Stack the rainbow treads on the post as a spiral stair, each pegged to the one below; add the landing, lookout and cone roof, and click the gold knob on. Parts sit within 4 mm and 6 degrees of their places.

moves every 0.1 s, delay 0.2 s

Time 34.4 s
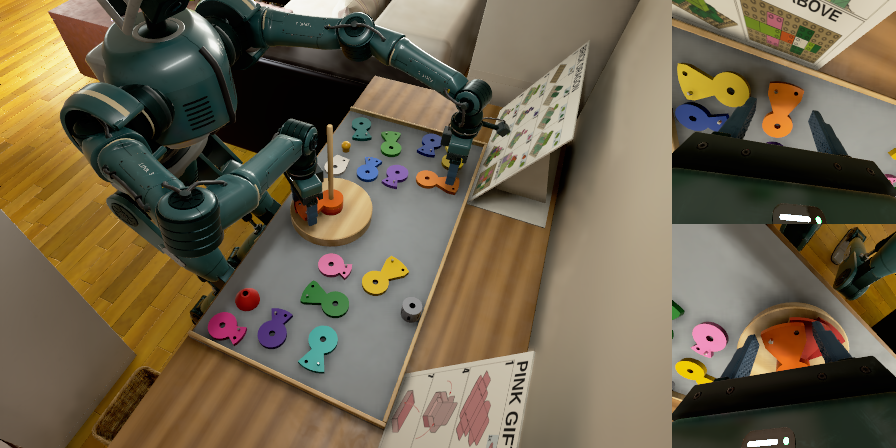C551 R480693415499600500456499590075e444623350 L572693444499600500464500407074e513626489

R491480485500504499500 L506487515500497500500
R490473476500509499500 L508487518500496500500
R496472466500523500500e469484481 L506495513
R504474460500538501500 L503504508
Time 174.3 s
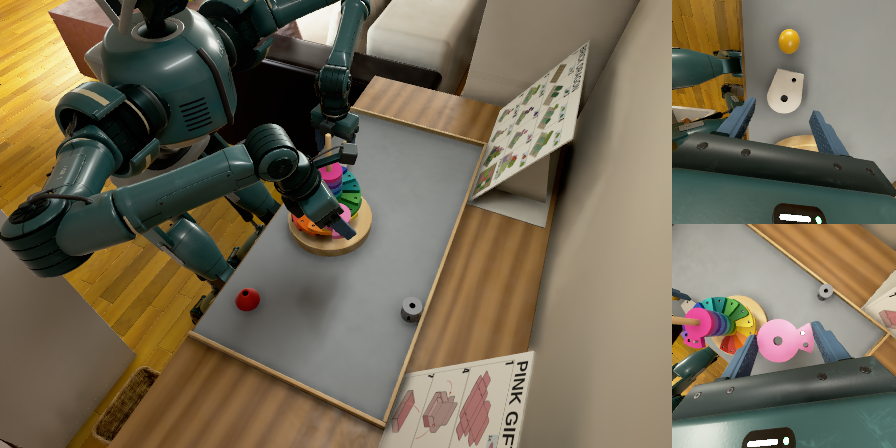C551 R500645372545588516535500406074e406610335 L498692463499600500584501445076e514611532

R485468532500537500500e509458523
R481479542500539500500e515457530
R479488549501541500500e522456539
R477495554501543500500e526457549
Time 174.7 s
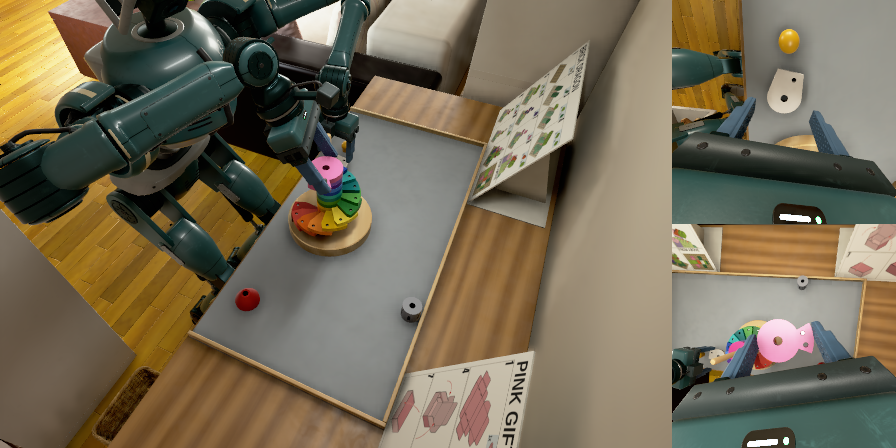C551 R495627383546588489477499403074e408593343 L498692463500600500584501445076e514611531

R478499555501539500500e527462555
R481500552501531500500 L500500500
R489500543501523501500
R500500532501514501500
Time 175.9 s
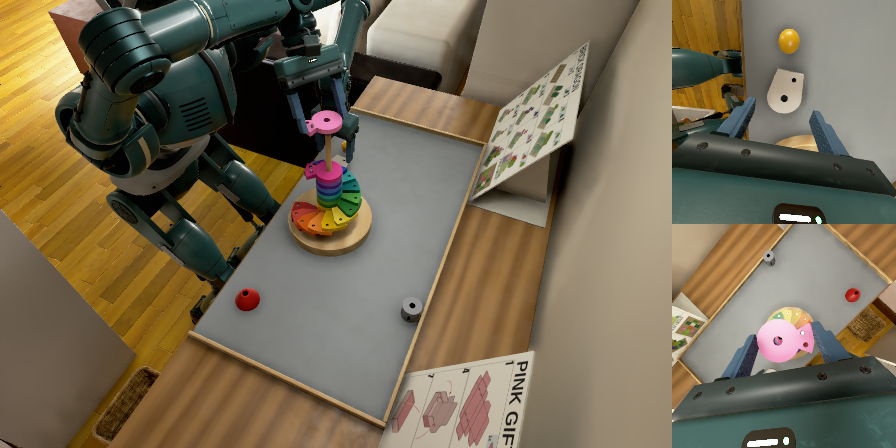C551 R494630414523588459413500450074e432573379 L498692463500600500584500445076e514611531

hold
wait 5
R500505499
R501510498500501500500
R501512499
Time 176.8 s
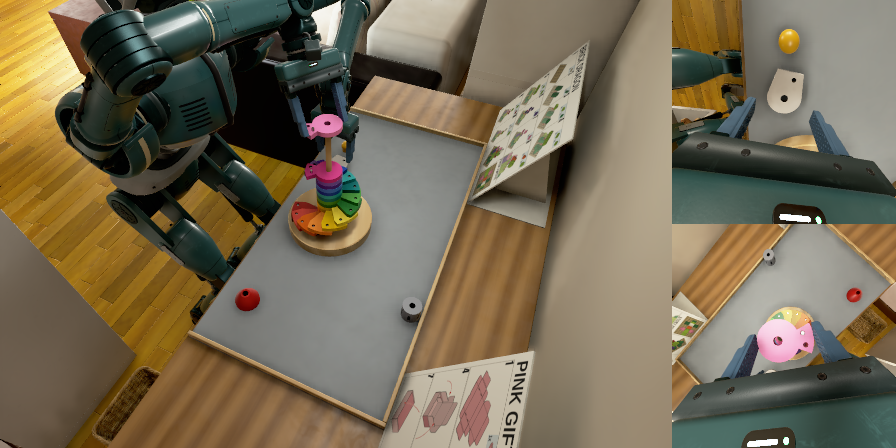C551 R494632414523588459413500450074e432573379 L498692463500600500584500445076e514611531

R500512500
R500511500
R500511500
R500507500
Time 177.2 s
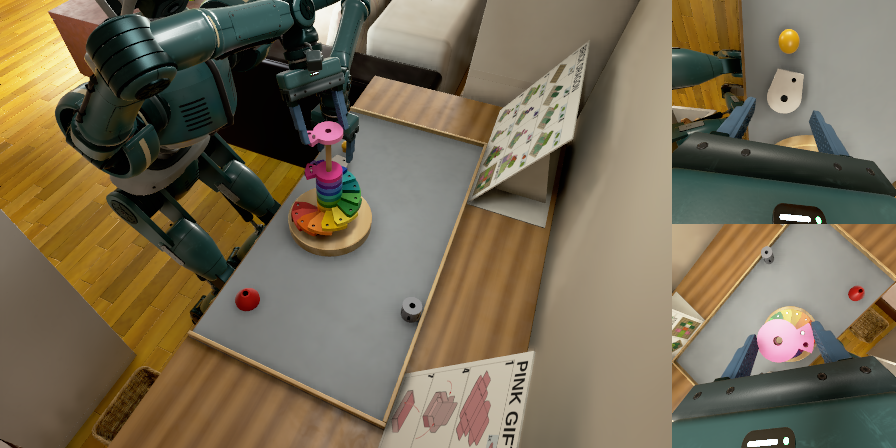C551 R494636413523588459413500451074e434574378 L498692463500600500584500445076e514611531

hold
hold
R500505500 L500506500
R500512500500499500500 L500512500
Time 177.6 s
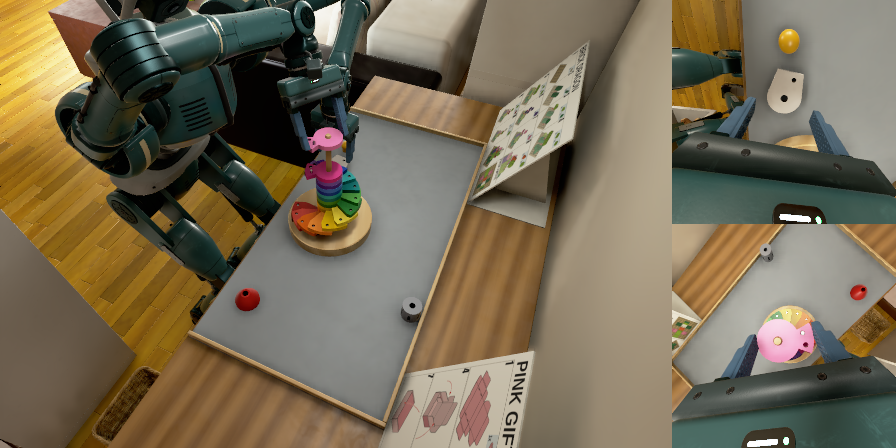C551 R494639413523588459413500451074e435575378 L498692463500600500584500445076e514611531

R500523500 L500520500
R500531500500499500500 L500525500
R500531500e509507502 L500522500
R500526500 L500514500
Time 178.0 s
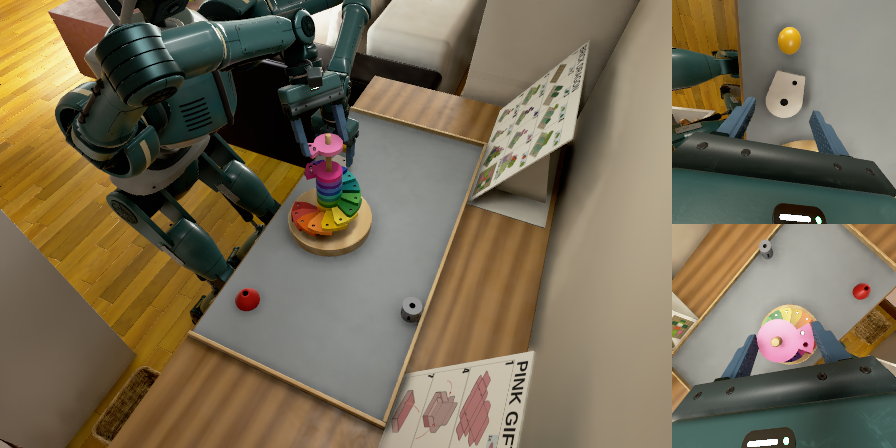C551 R494645413524588459413500450074e436577377 L498697463499600500584501446076e515613530

R500518500 L500506500
R500512500 L500502500
R500508500
R500507501
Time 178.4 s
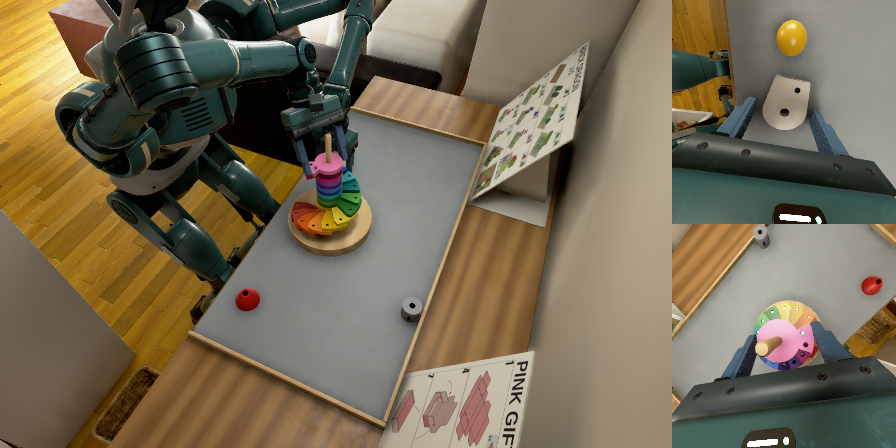C551 R494656413524588459413500450074e440580378 L498704463499600500584501446076e516617528

hold
R500501500
hold
hold
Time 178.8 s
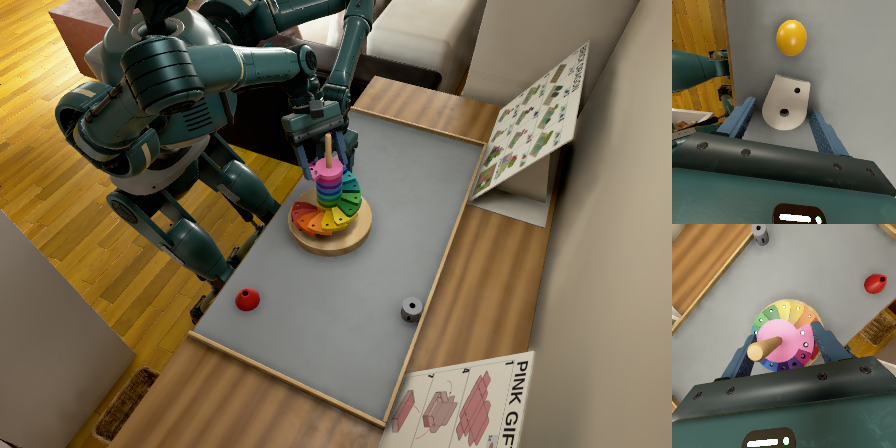C551 R494659413524588459413500450074e441581378 L498704463499600500584501446076e516617528

R500501500500500500518 L500500500500500500460
L500500500500500500460
L500500500500500500460
L500500500500501500460
L500500500500500500490
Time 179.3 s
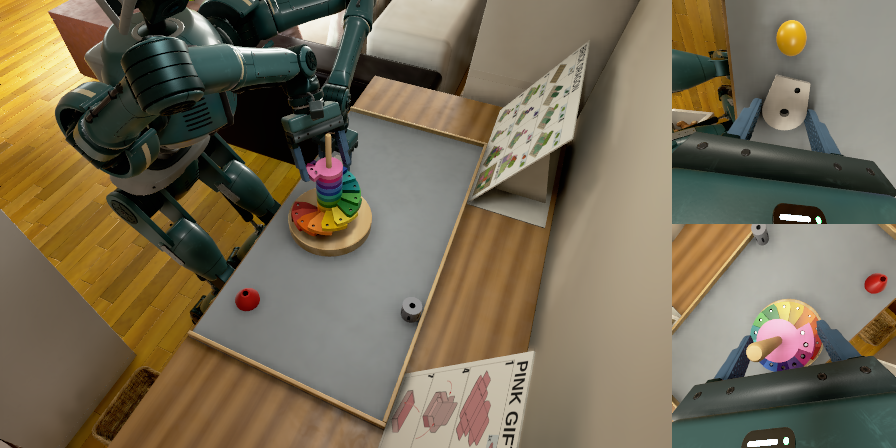C551 R494659413524588459413500450091e441581378 L498704463499600500584501446058e516617528

L500500500500500500490
R499497501 L500498500500500500490
R498491504 L500493500
R496483507 L500485499
R495474509 L500476499e496486505
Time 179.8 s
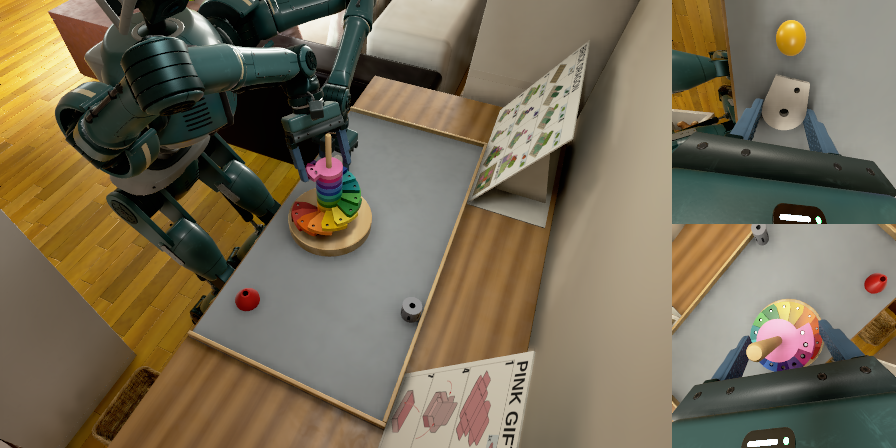C551 R494659413524588459413500450092e441581378 L498704463499600500584501445057e516617528

R499472502 L500467497500505500500e494480504
R507476489501499501500 L500458495500513500500
R518483475503497502500 L499454493500523500500
R527491462505495503500 L499454493500532500500
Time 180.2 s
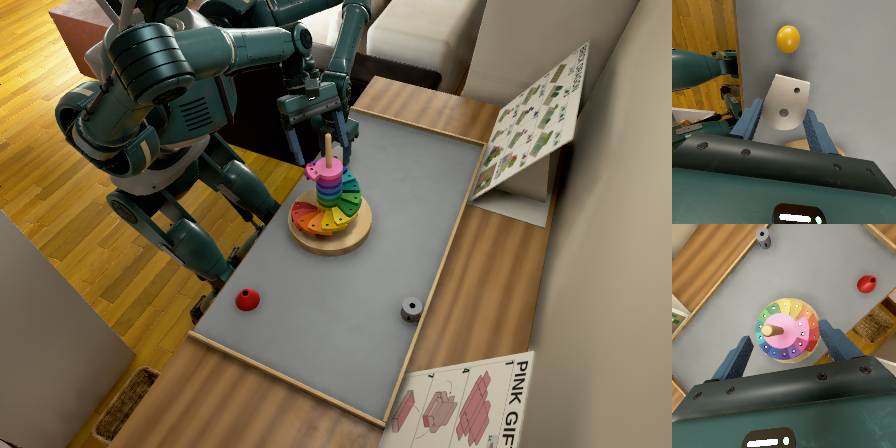C551 R493649416524588459413500450092e438577379 L498694463500600500582500443057e514611530

R533502453507492505500 L500458493500539501500
R534511451509490507500 L500463493500541501500
R533521452509489508500 L500467494500542500500
R532528454509488508500 L499468494500542500500e497490496
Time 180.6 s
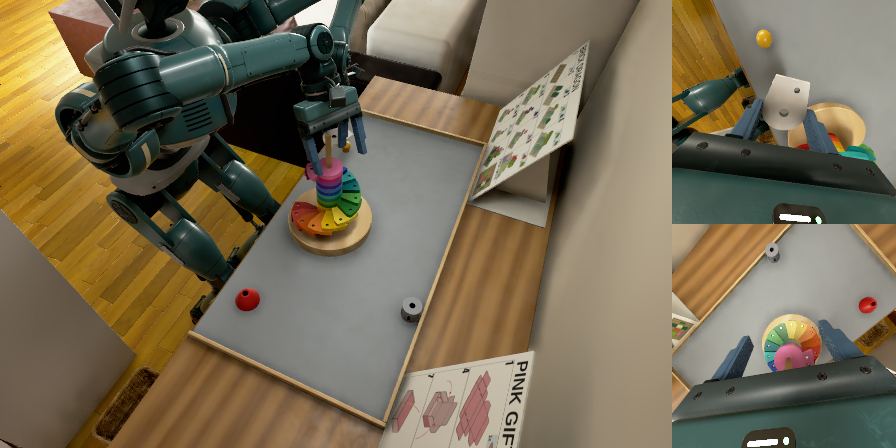C551 R503645401522592468418500443092e435583368 L498674460500600500548500412057e512604532

R530535457509488508500 L499468494500542500500
R527541460509488509500 L500467493500543500500
R525544463508488509500 L500468493500542500500
R523543466507489508500 L499470492500540500500
